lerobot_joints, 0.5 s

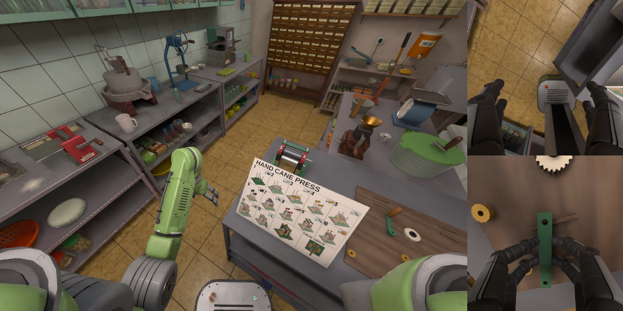R joints 88 38 32 27 41 -120 2, 102 -782 32, 0 0 -100, 66 -75 0, 14, tips 19 -15 146, 18 16 146, -18 15 146, -18 -15 146. L joints -8 -36 96 54 117 151 -145, 434 147 88, 0 0 -100, 0 -100 0, 126, tips 18 74 147, 18 -74 147, -18 -74 147, -18 74 147. Torso joints 671. Base. Camera 112 -3 699, 69 1 -72, 1 -100 0
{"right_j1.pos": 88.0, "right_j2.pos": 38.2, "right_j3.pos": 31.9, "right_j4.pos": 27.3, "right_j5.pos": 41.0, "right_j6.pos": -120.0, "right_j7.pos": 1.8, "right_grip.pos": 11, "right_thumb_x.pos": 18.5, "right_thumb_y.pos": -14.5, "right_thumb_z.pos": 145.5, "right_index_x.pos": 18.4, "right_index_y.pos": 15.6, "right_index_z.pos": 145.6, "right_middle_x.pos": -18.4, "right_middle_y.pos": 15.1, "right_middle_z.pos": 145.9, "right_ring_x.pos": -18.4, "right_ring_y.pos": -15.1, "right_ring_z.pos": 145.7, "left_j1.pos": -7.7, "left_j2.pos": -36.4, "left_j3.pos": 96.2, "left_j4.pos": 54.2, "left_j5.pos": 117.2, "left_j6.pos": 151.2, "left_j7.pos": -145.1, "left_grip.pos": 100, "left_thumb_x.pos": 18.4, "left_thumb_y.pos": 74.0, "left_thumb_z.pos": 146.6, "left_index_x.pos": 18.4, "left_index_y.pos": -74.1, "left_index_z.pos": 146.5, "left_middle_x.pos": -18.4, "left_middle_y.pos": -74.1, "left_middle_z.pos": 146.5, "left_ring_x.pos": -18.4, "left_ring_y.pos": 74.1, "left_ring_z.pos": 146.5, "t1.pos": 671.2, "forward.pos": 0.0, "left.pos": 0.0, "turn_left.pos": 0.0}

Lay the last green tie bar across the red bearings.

{"right_j1.pos": 81.0, "right_j2.pos": 25.1, "right_j3.pos": 48.4, "right_j4.pos": 32.7, "right_j5.pos": 50.4, "right_j6.pos": -134.9, "right_j7.pos": 16.3, "right_grip.pos": 0, "right_thumb_x.pos": 18.5, "right_thumb_y.pos": 16.4, "right_thumb_z.pos": 127.6, "right_index_x.pos": 18.4, "right_index_y.pos": -26.9, "right_index_z.pos": 116.1, "right_middle_x.pos": -18.4, "right_middle_y.pos": -27.1, "right_middle_z.pos": 115.8, "right_ring_x.pos": -18.4, "right_ring_y.pos": 27.2, "right_ring_z.pos": 116.4, "left_j1.pos": -7.6, "left_j2.pos": -36.3, "left_j3.pos": 95.5, "left_j4.pos": 54.6, "left_j5.pos": 117.6, "left_j6.pos": 150.8, "left_j7.pos": -144.8, "left_grip.pos": 100, "left_thumb_x.pos": 18.4, "left_thumb_y.pos": 74.0, "left_thumb_z.pos": 146.6, "left_index_x.pos": 18.4, "left_index_y.pos": -74.1, "left_index_z.pos": 146.5, "left_middle_x.pos": -18.4, "left_middle_y.pos": -74.1, "left_middle_z.pos": 146.5, "left_ring_x.pos": -18.4, "left_ring_y.pos": 74.1, "left_ring_z.pos": 146.5, "t1.pos": 674.0, "forward.pos": 0.0, "left.pos": -0.1, "turn_left.pos": 0.0}
